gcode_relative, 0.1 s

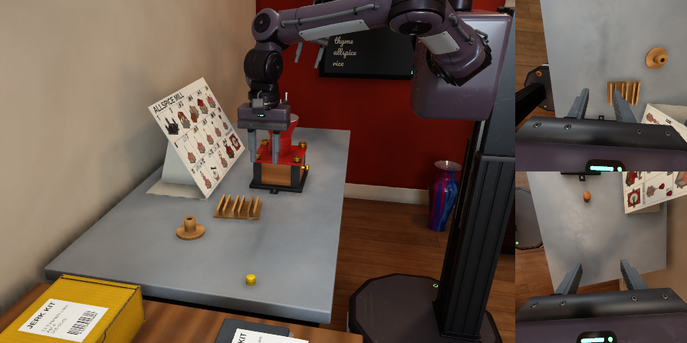R 478 -295 303, 24 20 -95, 97 -5 24, 64. L 498 396 196, 0 -1 -100, 100 -3 0, 40. Base. Camera 319 1282 553, 20 -90 -40, -98 -21 -1

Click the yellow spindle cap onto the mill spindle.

T2 G91 G1 X-1.0 Y23.2 Z-10.9
